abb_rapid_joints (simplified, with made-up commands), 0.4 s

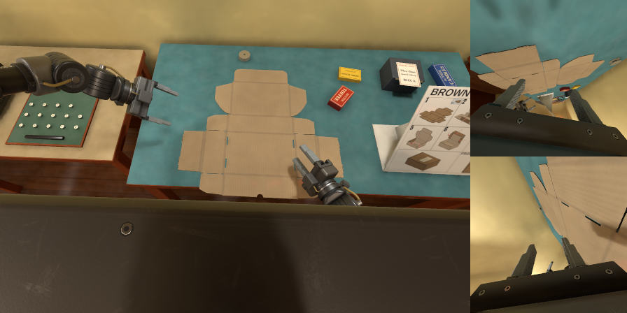R joints 18 46 -99 108 60 -11 -42, 407 -193 95, 87 43 -23, -32 15 -94, 51. L joints 70 49 -104 86 -26 24 18, 541 228 135, 11 -74 -67, 91 -20 37, 89. Torso joints 874. Base. Camera 109 2 746, 40 1 -92, 3 -100 0
T_ROB_R: MoveAbsJ [17.7,46.4,-98.7,108.4,59.9,-10.6,-41.9], v10, fine, tool0;
T_ROB_R: g_MoveTo 51.0;
T_ROB_L: MoveAbsJ [69.8,48.9,-103.8,85.7,-25.7,23.6,17.9], v10, fine, tool0;
T_ROB_L: g_MoveTo 89.0;
Set_torso [873.7];
Set_base [0.0,0.0,0.0];

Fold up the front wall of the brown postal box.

T_ROB_R: MoveAbsJ [11.0,49.5,-105.4,106.6,61.8,3.0,-47.4], v300, fine, tool0;
T_ROB_R: g_MoveTo 46.5;
T_ROB_L: MoveAbsJ [65.7,47.0,-104.8,78.5,-12.2,33.3,-5.3], v80, fine, tool0;
T_ROB_L: g_MoveTo 82.9;
Set_torso [874.7];
